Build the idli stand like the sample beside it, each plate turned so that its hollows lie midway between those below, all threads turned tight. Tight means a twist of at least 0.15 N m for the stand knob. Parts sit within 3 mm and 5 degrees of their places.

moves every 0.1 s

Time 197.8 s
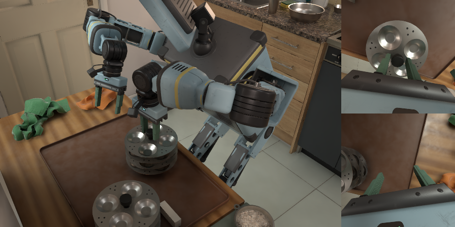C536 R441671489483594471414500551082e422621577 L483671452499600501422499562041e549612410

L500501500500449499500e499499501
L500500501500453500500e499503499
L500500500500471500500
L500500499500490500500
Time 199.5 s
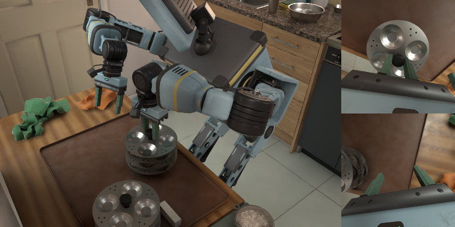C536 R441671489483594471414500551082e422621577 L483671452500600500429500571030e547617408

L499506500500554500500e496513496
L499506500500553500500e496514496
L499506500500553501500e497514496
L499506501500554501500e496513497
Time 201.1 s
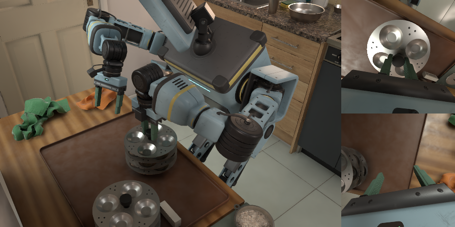C536 R441671489483594471414500551082e422621577 L482671452499600500564501423030e542634405

L502506501500554500500e503498499
L502506501500554499500e499503500
L502506500500554499500e498509499
L502505500500551500500e498510499
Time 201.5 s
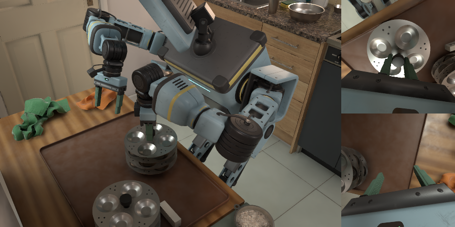C536 R441671489483594471414500551082e422621577 L482671452499600501488501401030e542634405

L502503500499539499500e497507500
L502501499499525499500
L501500499500512500500
L501500499500504500511
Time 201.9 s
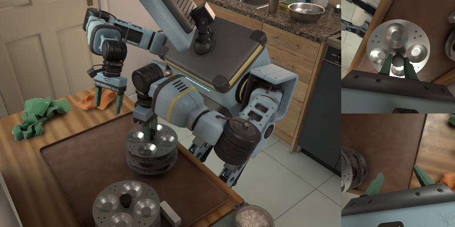C536 R441671489483594471414500551082e422621577 L483671452499600501449501414030e542636405

hold
hold
hold
hold
hold
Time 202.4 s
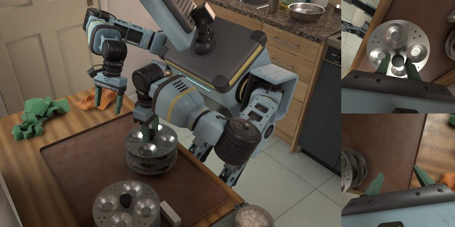C536 R441671489483594471414500551082e422621577 L483671452500600501449501414041e542636404

L500500500500478500500
L500500500500456500500e502491501
L500500501500449499500
L500500501500448499500
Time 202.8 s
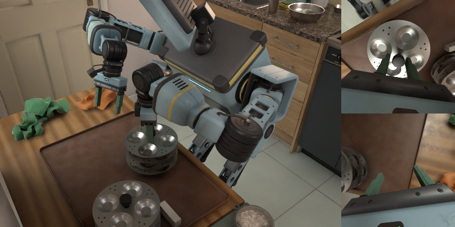C536 R441671489483594471414500551082e422621577 L483671452500600500498500400041e542633405

L499500500501448500500
L500500500501449500500e505490500
L500500500500448500500
L500500500500448500500
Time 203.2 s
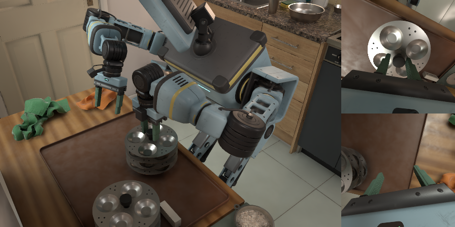C536 R441671489483594471414500551082e422621577 L483671452499600500577501436041e544630405

L500500500501449500500
L500500500501449499500e503489502
L500500500500448499500
L500500500500448500500
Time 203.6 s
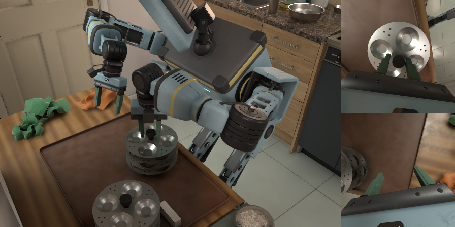C536 R441671489483594471414500551082e422621577 L483671452500600500600500510041e545625406

L500500500500448500500
L500500500501448500500e504489502
L500500500501449500500
L500500500500449500500
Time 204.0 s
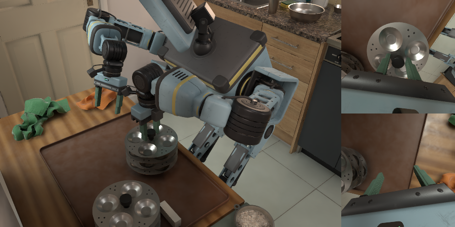C536 R441671489483594471414500551082e422621577 L483671452499600501563500578041e546621407

L500500500500448499500e504488503
L500500500501448499500
L500499500500449500500
L500500500500449500500e503487505
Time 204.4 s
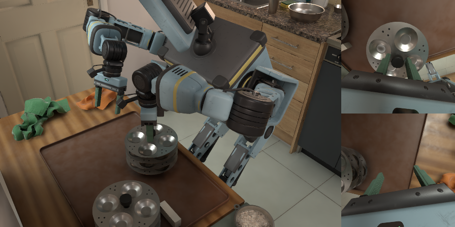C536 R441671489483594471414500551082e422621577 L483671452499600500499500600041e547617408

L500500501500449500500
L500500501500449500500
L500500501501448499500e504486506
L500500500501448499500
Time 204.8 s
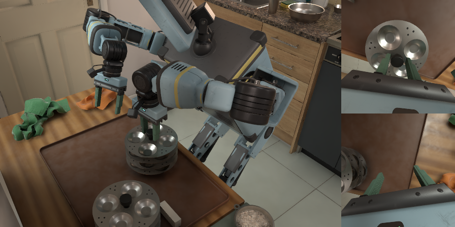C536 R441671489483594471414500551082e422621577 L483671452500600501421499562041e549611411

L500499500500448500500e501493504
L500500500500452500500e501499500
L500500499500471500500
L500500499500490500500
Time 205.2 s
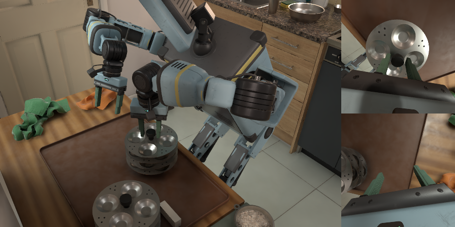C536 R441671489483594471414500551082e422621577 L483671452499600500401499511041e549608412

hold
hold
L500500500500501500460
hold
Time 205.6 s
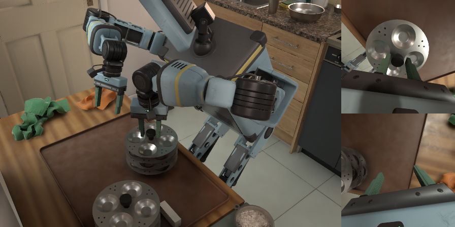C536 R441671489483594471414500551082e422621577 L483671452499600500401499511034e549608412

hold
hold
L500501500500501500500
L500503500500507500500e497510495
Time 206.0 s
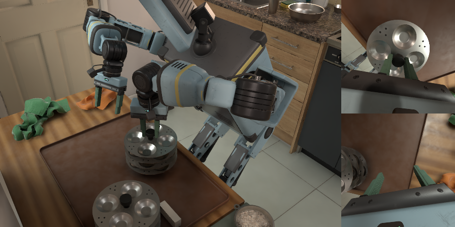C536 R441671489483594471414500551082e422621577 L483671452499600500401499513030e549608412

L500505500500517500500e495518492
L500506500500533500500
L500506500500546500500
L499506500500552500500
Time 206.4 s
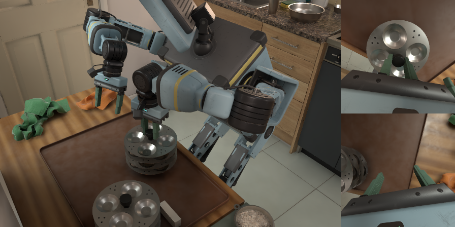C536 R441671489483594471414500551082e422621577 L483671452499600500422499562030e548615409

L499506500500553500500
L499506500500554500500e496513496
L499506500500554500500e497512496
L499506500500554501500e497513496
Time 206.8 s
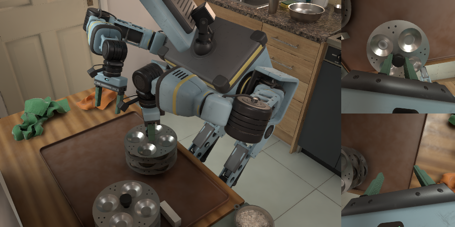C536 R441671489483594471414500551082e422621577 L483671452500600501491499600030e546620407

L499506501499554501500e496513497
L499506501499553500500e497507499
L499506501500553500500e498506499
L499506501500554500500e496511498
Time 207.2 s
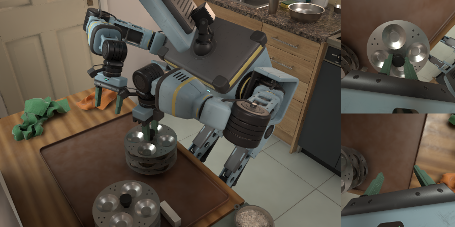C536 R441671489483594471414500551082e422621577 L483671452499600500566500575030e546623406

L499506501500554500500e497512497
L499506502500554500500
L499506502500554500500
L500506502500554500500
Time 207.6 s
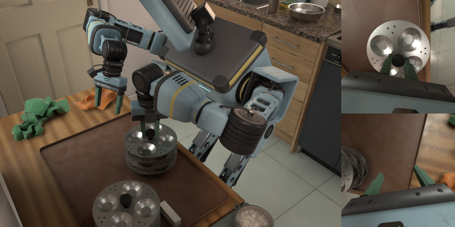C536 R441671489483594471414500551082e422621577 L483671452499600500600501504030e544628405

L500506501500554500500e498510498
L500506501500554500500
L501506501500554500500
L501506501500554500500
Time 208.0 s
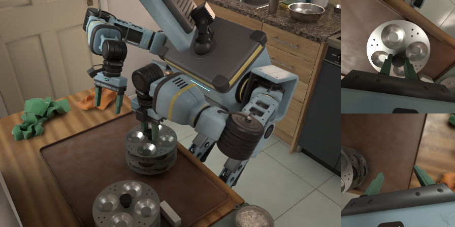C536 R441671489483594471414500551082e422621577 L482671452499600500572501430030e543632405

L501506501500554500500e498509499
L501506501500553500500
L502506501500553500500e500505499
L502506500500554499500e500505499
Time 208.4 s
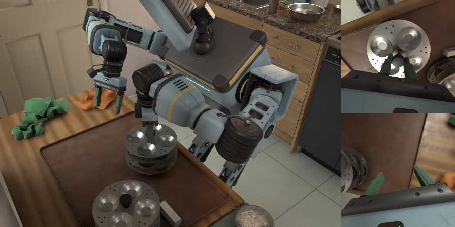C536 R441671489483594471414500551082e422621577 L482671452498600501499501400030e542634405

L502506500499552499500e497508500
L502503500499539499500e499506499
L502501499499525499500
L501500499499513500500
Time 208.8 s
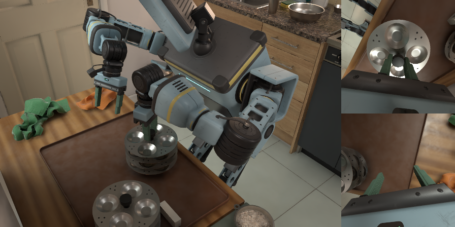C536 R441671489483594471414500551082e422621577 L483671452499600501451500413030e542636405

L500500500500504500511
hold
hold
hold
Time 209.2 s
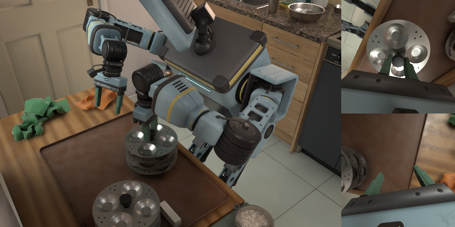C536 R441671489483594471414500551082e422621577 L483671452500600501449501414038e542636405

hold
hold
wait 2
L500500500500478500500
L500500500500456500500
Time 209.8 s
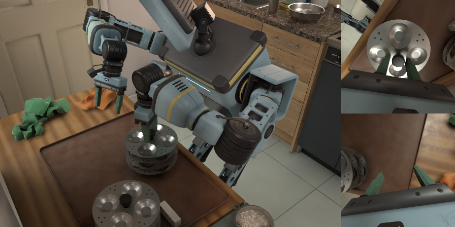C536 R441671489483594471414500551082e422621577 L483671452499600501462501408041e542636405

L500500500500449499500e503492500
L501501500500448499500
L500500500501448500500
L500500500501449500500e503490501
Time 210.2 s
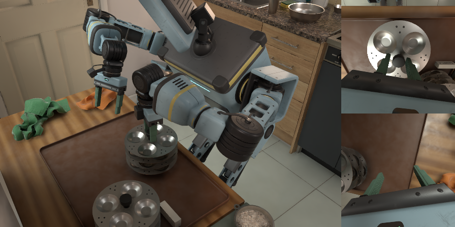C536 R441671489483594471414500551082e422621577 L483671452499600501547501412041e543633405

L500500500500449500500
L500500500500449500500
L500500500501448499500e504490501
L500500500501448499500
